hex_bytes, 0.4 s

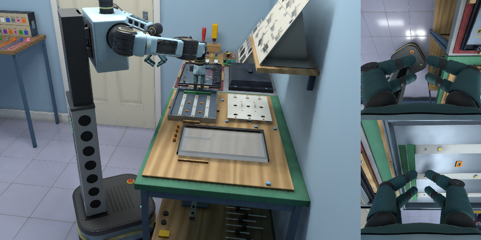R 115 706 1703, 2 100 1, -13 1 -99, 13, tips 19 -14 129, 19 16 131, -19 15 130, -19 -15 129. L -133 664 1905, 0 100 0, 99 0 -15, 15, tips 19 16 109, 19 -15 109, -19 -15 109, -19 16 109. Base. Camera 777, 1 47 88, 100 -2 0

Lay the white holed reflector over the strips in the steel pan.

84ED2E74A7F5814904D3E8007DC80E80081880180081C80E8007E68097FB8037FE800800800DDB800800800800800800800800800800800800800800800
